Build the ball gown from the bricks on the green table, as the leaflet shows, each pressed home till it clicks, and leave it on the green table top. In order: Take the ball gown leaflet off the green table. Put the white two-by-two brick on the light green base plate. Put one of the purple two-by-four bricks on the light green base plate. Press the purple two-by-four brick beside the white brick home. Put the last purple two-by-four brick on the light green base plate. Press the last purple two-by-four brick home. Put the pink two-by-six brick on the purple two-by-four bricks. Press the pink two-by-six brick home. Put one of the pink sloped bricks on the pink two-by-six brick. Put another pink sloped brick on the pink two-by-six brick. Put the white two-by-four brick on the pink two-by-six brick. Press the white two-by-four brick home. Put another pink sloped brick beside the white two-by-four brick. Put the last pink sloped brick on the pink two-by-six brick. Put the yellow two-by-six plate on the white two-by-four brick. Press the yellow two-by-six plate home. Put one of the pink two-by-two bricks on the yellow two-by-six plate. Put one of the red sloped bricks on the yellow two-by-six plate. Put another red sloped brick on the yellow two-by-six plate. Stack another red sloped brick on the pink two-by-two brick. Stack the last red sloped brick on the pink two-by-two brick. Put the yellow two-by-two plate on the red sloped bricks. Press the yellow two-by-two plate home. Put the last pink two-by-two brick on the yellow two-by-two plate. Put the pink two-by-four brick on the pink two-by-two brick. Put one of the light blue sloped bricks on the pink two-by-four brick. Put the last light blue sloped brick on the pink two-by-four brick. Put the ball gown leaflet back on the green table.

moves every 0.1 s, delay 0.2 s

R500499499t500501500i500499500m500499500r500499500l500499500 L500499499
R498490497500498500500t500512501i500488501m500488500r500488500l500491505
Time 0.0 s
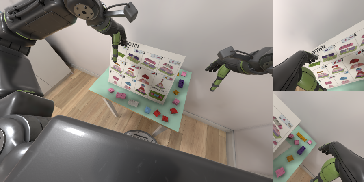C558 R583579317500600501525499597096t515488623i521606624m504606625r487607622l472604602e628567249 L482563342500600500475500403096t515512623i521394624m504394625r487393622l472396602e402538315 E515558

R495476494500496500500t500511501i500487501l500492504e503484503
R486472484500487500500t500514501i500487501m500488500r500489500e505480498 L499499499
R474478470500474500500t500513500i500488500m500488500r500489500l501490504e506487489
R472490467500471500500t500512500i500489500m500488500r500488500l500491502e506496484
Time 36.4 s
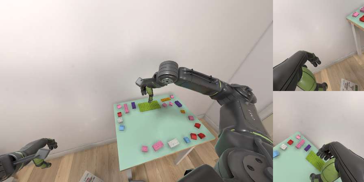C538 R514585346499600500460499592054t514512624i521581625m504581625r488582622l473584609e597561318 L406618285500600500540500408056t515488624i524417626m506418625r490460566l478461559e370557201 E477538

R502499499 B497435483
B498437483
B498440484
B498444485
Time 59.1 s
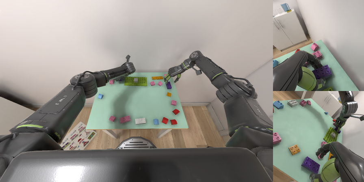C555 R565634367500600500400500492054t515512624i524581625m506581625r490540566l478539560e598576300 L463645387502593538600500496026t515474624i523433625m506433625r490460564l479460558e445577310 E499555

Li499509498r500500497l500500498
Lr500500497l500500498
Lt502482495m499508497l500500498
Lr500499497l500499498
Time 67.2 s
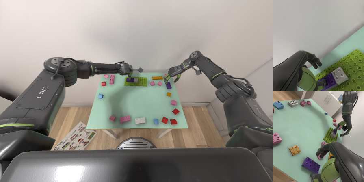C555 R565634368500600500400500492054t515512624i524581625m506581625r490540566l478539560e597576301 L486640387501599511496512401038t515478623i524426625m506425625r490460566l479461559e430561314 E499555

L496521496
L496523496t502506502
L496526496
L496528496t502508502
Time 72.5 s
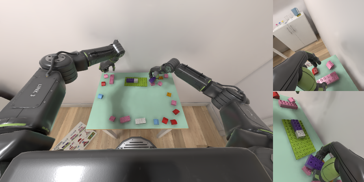C555 R527634374498600500457499590026t515525624i524566625m507566625r490542556l478542551e591587299 L446621384498598521600500506054t515487624i524419625m506418625r490460566l479461559e431557313 E499555

R473512504501527500500
R485513502500516499500
R494507500501507499500
R500501499501502500500
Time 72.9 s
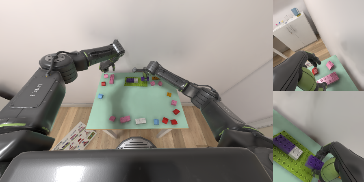C555 R514637377497600502501498600026t515525624i524566625m507566625r490542556l478542551e574592303 L446621384499598521600500506054t515487624i524419625m506418625r490460566l479461559e432557313 E499555

hold
hold
hold
hold
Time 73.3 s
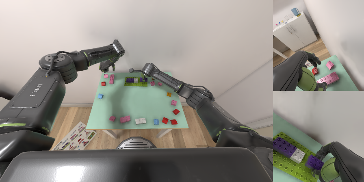C555 R513639377497600502505498600026t515525624i524566625m507566625r490542556l478542551e573592303 L446621384498598521600500506054t515487624i524419625m506418625r490460566l479461559e431557313 E499555

R501499500
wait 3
R499500499
R497501499499500500500
R496501499499499501500
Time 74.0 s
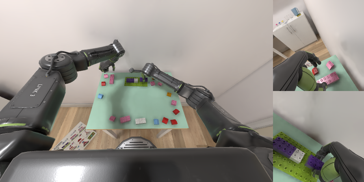C555 R513639378497600502505498600026t515525624i524566625m507566625r490542556l478542551e573592303 L446621384498598521600500506054t515487624i524419625m506418625r490460566l479461559e431557313 E499555

R496501499t504525492m499488495r500501500
R496502498
R495502498499500501500
R495502499
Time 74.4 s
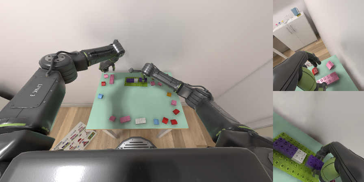C555 R511640377497600501504499600026t516525624i523566625m506566625r490543556l478542551e572593303 L446621384498598521600500506054t515487624i524419625m506418625r490460566l479461559e431557313 E499555

R496502500
R497502500
R499501500
R499501500
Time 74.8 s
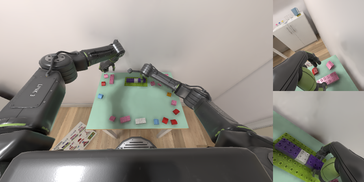C555 R510641378496600500504500600026t517525624i523566625m506566625r490543556l478542551e570593303 L446621384498598521600500506054t515487624i524419625m506418625r490460566l479461559e431557313 E499555

R499502501
R500504501
R500499499
R500499499t502526492m499490496
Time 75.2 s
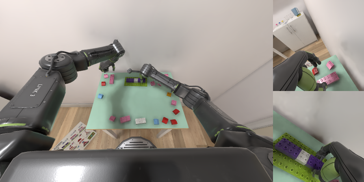C555 R509642379496600501504499600026t516525624i523565625m506565624r490543556l478542551e569593304 L446621384498598521600500506054t515487624i524419625m506418625r490460566l479461559e431557313 E499555

hold
hold
hold
hold
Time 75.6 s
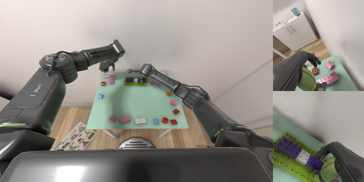C555 R509641378496600500504500600026t516525624i523566625m506566624r490543556l478542551e569593303 L446621384498598521600500506054t515487624i524419625m506418625r490460566l479461559e431557313 E499555

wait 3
Rt501513497i499493498m500495498
R501498499t500499500i500499500m500499500
Rt500498500i500502500m500502500
Rt500496500i500504500m500504500
Rt500495500i500508500m500507500r500499502l500499501
Ri500507500m500506500r500498504l501497503
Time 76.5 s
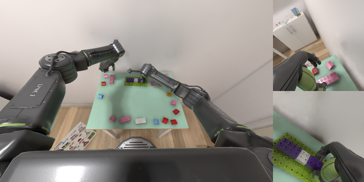C555 R509641378496600500504500600031t516522624i523568625m506568625r490543556l478542551e570593303 L446621384498598521600500506054t515487624i524419625m506418625r490460566l479461559e431557313 E499555

Rt499498500r500499503l500499504
Rt499501500i500501500r500499507l501498504
Rr500499505l501499506
Rr500499505
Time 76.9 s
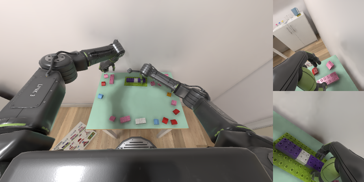C555 R509641378496600501504500600041t515518624i523574625m506574625r490541561l478540554e570593303 L446621384498598521600500506054t515487624i524419625m506418625r490460566l479461559e431557313 E499555

R500494499l500500503
R500487499m501501501
R500482502502500500500r500500501
R500484506504500498500
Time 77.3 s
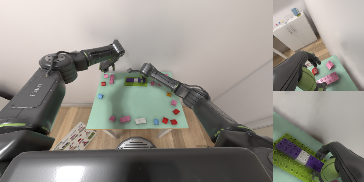C555 R509639378496600501504500600040t515519625i523574625m506574625r490540565l479539559e570592304 L446621384498598521600500506054t515487624i524419625m506418625r490460566l479461559e431557313 E499555

R500490510506500497500
R500497513508500497500
R500500510507500497500
R500500504
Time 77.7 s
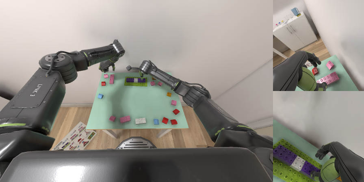C555 R509635383499600509504491599040t515519624i523574625m507575626r490540566l478539559e569591305 L446621384498598521600500506054t515487624i524419625m506418625r490460566l479461559e431557313 E499555

hold
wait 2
R501500499
R501503499
R501504499
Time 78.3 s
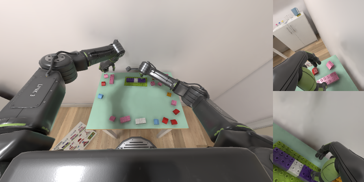C555 R509635385501599512504488599040t515519625i523574625m507575626r490540566l478539559e568591305 L446621384498598521600500506054t515487624i524419625m506418625r490460566l479461559e431557313 E499555

R500504498
R500505498
R501506498
R502508498
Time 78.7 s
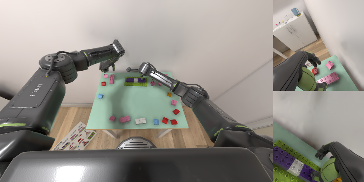C555 R509637385500599512504488599040t515520624i523574625m507575626r490540566l478539559e568592304 L446621384498598521600500506054t515487624i524419625m506418625r490460566l479461559e431557313 E499555

R502510498t501499500
R503513498
R503515498
R503515498t501497501
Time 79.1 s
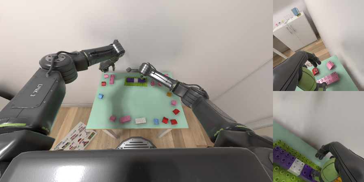C555 R509638385500599512504488599039t515521624i523574625m507575626r490540566l478539559e568592305 L446621384498598521600500506054t515487624i524419625m506418625r490460566l479461559e432557314 E499555

R503517497
R504519497
R504521497
R505524497
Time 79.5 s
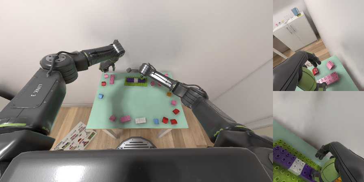C555 R509638386499599512504488599039t514521623i523574625m507575626r490540566l478539559e568593305 L446621385498598521600500506054t515487624i524419625m506418625r490460566l479461559e432557314 E499555

R505526497t502496502
R505528497
R500501502500500500500t502495503
Rt503494503
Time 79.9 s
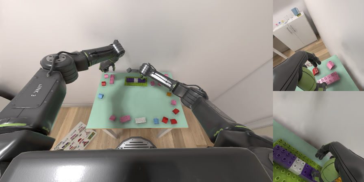C555 R509638386499599512503488599038t514522623i523574625m507575626r490540566l478539559e568593306 L446621385499598521600500506054t515487624i524419625m506418625r490460566l479461559e432557315 E499555

hold
Rt501500500
Rt501502499
hold
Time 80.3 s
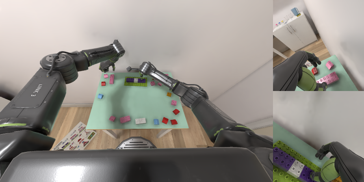C555 R509637385498599511503489599043t515516626i523574625m507575626r490540566l478539559e567592304 L446621384498598521600500506054t515487624i524419625m506418625r490460566l479461559e432557313 E499555

hold
hold
Rt501501500
hold
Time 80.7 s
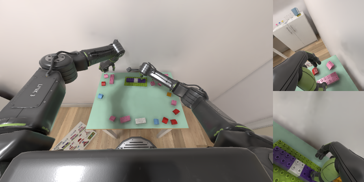C555 R509638385499599511503489599041t515518625i523574625m507575626r490540566l478539559e568592304 L446621384498598521600500506054t515487624i524419625m506418625r490460566l479461559e431557313 E499555

hold
R505488495500499500500t501498500i500503500m500503500 L501515499
R512475491499498500500t501497499 L501530499
R526469483498496500500t500497500 L501535499
R539474473497494499500t499499500e548491489 L501530499
R547482467496492499500e554491482 L502517498
